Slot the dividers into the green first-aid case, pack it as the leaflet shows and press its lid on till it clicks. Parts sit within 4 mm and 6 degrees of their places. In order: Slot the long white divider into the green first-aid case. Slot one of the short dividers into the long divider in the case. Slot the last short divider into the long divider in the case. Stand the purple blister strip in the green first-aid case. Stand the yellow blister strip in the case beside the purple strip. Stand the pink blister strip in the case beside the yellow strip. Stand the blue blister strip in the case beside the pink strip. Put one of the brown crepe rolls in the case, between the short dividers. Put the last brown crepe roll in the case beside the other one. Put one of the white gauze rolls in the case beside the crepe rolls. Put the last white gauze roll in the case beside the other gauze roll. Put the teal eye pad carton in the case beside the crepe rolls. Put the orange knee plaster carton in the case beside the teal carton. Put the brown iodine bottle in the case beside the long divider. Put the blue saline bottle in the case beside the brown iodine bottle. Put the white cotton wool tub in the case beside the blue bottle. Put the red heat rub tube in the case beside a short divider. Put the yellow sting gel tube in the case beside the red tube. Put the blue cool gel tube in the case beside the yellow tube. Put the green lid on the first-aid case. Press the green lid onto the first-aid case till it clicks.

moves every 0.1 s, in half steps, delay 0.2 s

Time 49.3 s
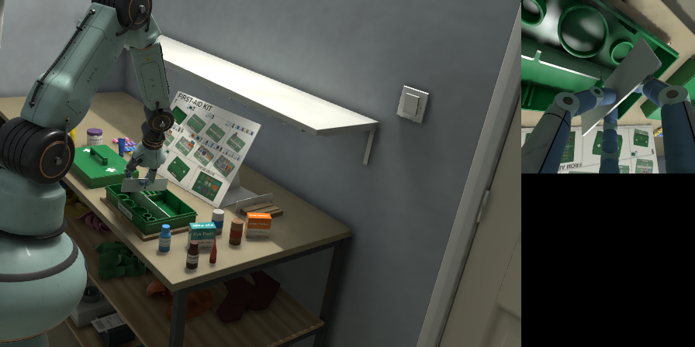C522 R435667625483595527441468574020t500501642i523515648m480515649e427535566

R498500502
hold
hold
hold
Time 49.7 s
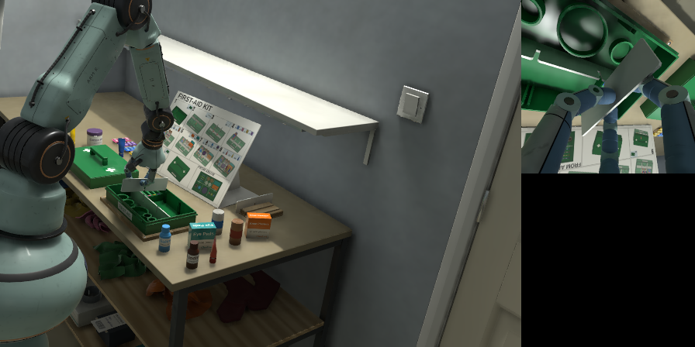C522 R434667625483595527441468574020t500501642i523515648m480515649e427535566

R496496498502502494500
R492494495505502488500
R494494498503502490500
R498500500
R500508500
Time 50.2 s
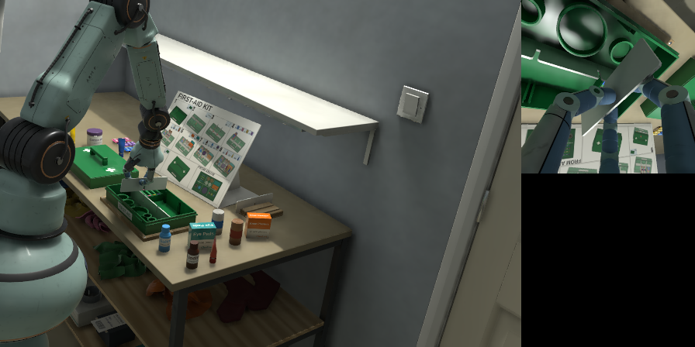C522 R434667625487595529440469574020t500501642i523515648m480515649e425533565

R502514500
R502516500
R502512502
R502508502
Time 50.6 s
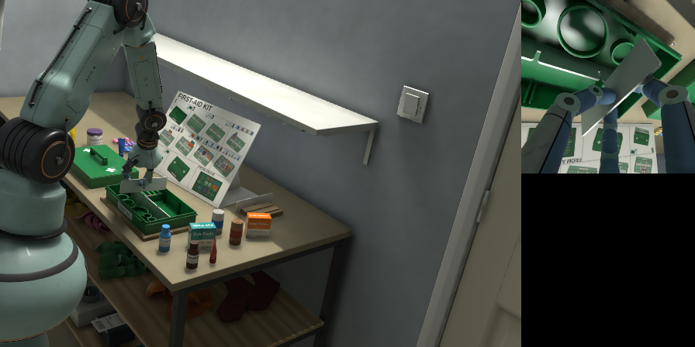C522 R434668624489595529440470574020t500501642i523515648m480515649e425534565

hold
R498506500504500496500
R496510498507500493500
R496512496507500493500
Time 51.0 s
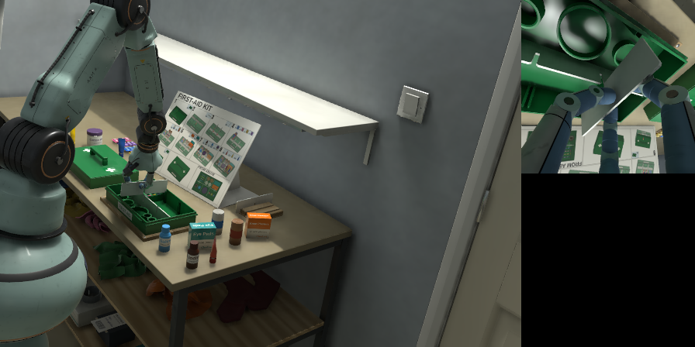C522 R434670625489595530440470574020t500501642i523515648m480515649e426535567

R496510494505500492500
R500506496
R500502498
hold
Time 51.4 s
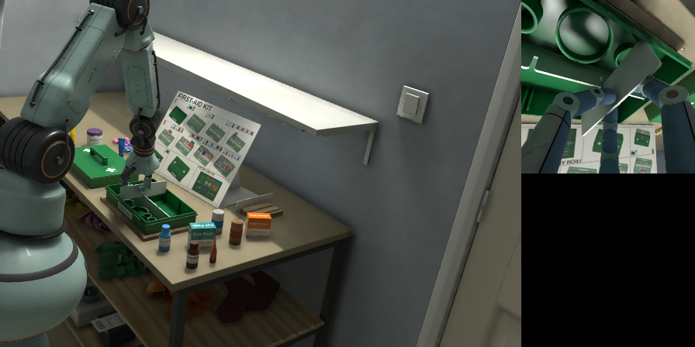C522 R433672624494594534438470573020t500501642i523515648m480515649e425535568

hold
R500512498
R500524498
R500528498498500500500
